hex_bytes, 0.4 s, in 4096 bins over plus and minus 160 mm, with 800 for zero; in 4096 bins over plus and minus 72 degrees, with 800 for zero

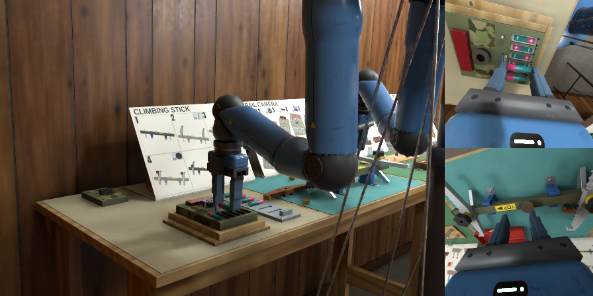R 450 262 1505, -2 98 18, -75 10 -66, 42. L 18 329 1073, 0 100 0, 67 0 -74, 50. Base. Camera 1226, 0 18 98, 100 -2 0

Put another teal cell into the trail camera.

8008008008008008008E37FF7FD8C0800800800836800800800
